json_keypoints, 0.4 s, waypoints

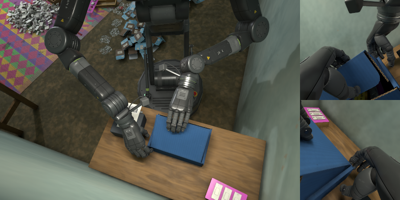R 589 -57 69, -2 31 -95, 98 21 5, 45, tips 15 16 124, 20 77 125, 4 77 125, -12 77 122, -27 79 109. L 528 43 137, 55 -17 -82, -79 23 -57, 53, tips 14 -13 124, 21 -81 125, 3 -81 126, -13 -82 121, -28 -83 109. Base. Camera 763 60 865, -41 -13 -90, -4 99 -13
{"right": {"points": [591.3, -94.1, 183.1, 556.9, -64.2, 67.3, 620.6, -50.2, 70.5], "thumb": [14.8, 16.4, 124.3], "index": [20.5, 76.7, 125.5], "middle": [4.1, 76.6, 125.0], "ring": [-12.4, 77.0, 121.7], "little": [-27.4, 79.3, 109.0]}, "left": {"points": [462.0, 62.9, 235.8, 499.2, 51.5, 116.6, 556.5, 34.4, 158.4], "thumb": [14.2, -13.1, 124.5], "index": [20.7, -80.9, 125.1], "middle": [3.4, -81.2, 125.9], "ring": [-12.7, -81.7, 121.5], "little": [-27.8, -83.1, 109.3]}, "base": [0.0, 0.0, 0.000]}

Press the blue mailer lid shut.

{"right": {"points": [590.8, -94.1, 183.8, 556.8, -64.1, 68.0, 620.1, -50.1, 71.2], "thumb": [14.8, 16.4, 124.4], "index": [21.5, 76.8, 125.5], "ring": [-12.4, 77.4, 121.5], "little": [-27.3, 79.4, 108.8]}, "left": {"points": [451.1, 66.4, 216.9, 495.2, 53.2, 100.4, 549.4, 36.8, 145.1], "thumb": [14.1, -13.3, 125.3], "index": [20.5, -80.5, 124.9], "middle": [4.3, -80.3, 125.0], "little": [-27.8, -83.8, 109.3]}, "base": [0.0, -0.1, 0.000]}
